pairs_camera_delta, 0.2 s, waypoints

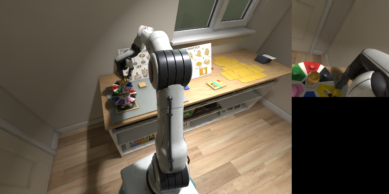R -143 -147 781, -2 76 64, -98 -16 15, 7, tips 22 45 176, 23 83 178, 9 63 89, -14 60 80, -31 60 73. Camera 688, 0 -69 -72

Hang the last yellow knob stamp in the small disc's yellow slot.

position x=-6 y=+14 z=-8 grip=-7 thumb thumb_x=+2 thumb_y=+15 thumb_z=-4 index index_x=+2 index_y=-17 index_z=-6 middle middle_x=+0 middle_y=+0 middle_z=+0 ring ring_x=+0 ring_y=+0 ring_z=+0 little little_x=+1 little_y=+0 little_z=+0
